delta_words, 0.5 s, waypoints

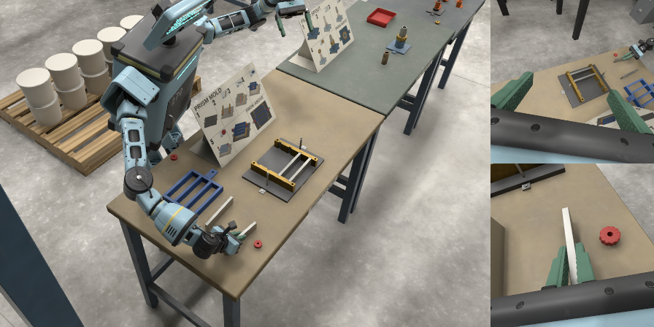R -4 1394 953, 55 59 59, 73 0 -69, 12. L 218 947 1638, 27 57 -77, -94 0 -33, 110. Base. Camera 2278, 1 73 69, 100 -1 0

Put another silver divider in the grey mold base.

R right 6 up 61 away 15 tipaway 0 close 12 L up 1 tipaway 0 B500500500
